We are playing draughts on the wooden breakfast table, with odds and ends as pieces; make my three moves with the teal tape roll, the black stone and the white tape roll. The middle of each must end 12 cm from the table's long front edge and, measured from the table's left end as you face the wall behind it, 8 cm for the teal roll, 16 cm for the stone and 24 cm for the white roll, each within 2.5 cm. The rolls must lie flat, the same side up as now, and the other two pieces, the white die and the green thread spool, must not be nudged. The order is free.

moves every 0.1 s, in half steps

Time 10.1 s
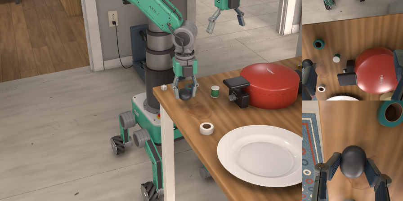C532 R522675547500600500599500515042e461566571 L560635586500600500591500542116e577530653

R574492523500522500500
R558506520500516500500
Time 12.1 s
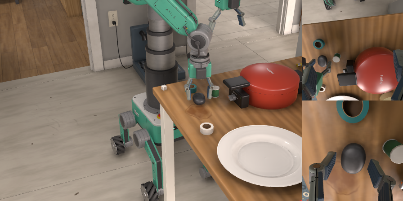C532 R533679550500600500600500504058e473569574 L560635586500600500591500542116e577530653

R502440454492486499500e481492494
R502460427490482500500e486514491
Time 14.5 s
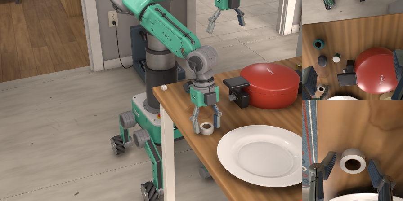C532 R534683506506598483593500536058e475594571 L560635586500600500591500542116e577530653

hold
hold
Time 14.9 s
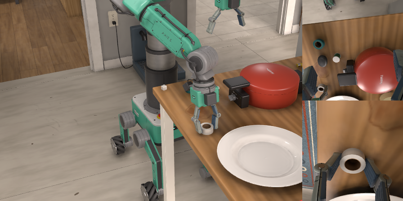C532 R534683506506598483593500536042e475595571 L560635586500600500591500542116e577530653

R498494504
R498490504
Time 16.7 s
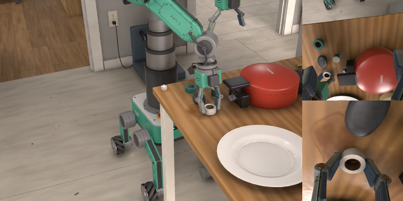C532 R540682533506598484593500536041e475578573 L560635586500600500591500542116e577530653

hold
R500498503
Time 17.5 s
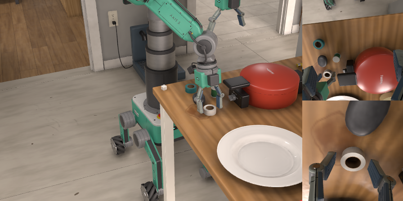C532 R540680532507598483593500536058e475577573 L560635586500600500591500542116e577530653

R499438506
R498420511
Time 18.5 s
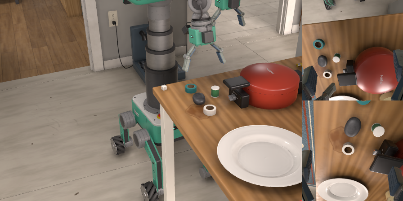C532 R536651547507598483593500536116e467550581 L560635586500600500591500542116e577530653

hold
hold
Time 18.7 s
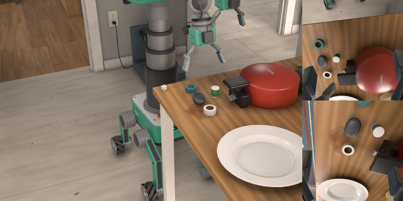C532 R536651547506598483593500536116e467550581 L560635586500600500591500542116e577530653

hold
hold
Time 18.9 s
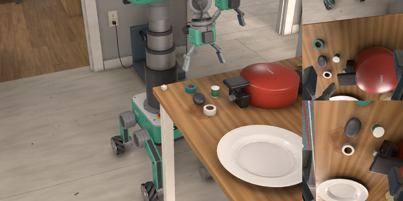C532 R536651547506598483593500536116e467550581 L560635586500600500591500542116e577530653

hold
hold
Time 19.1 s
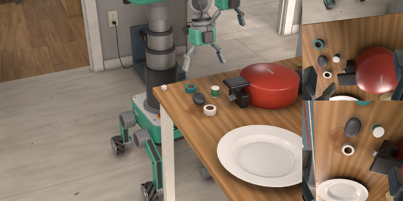C532 R536651547506598483593500536116e467550581 L560635586500600500591500542116e577530653

hold
hold
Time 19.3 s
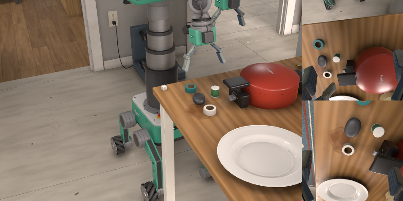C532 R536651547506598483593500536116e467550581 L560635586500600500591500542116e577530653

done
